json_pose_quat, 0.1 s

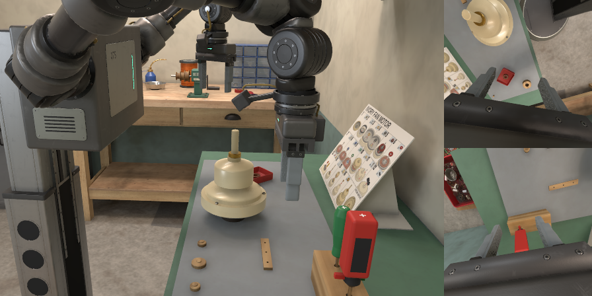R 530 -376 288, 0 0 -100, -4 100 0, 64. L 356 137 358, 0 0 -100, -84 54 0, 81. Base. Camera 463 -957 539, -7 95 -32, 100 8 2
{"right": {"position": [0.530, -0.376, 0.288], "rotation": [0.000, -0.020, 1.000, -0.002], "gripper": 0.064}, "left": {"position": [0.356, 0.137, 0.358], "rotation": [0.000, -0.479, 0.878, 0.002], "gripper": 0.081}, "base": [0.000, 0.000, 0.000]}

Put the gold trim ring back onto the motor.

{"done": true}
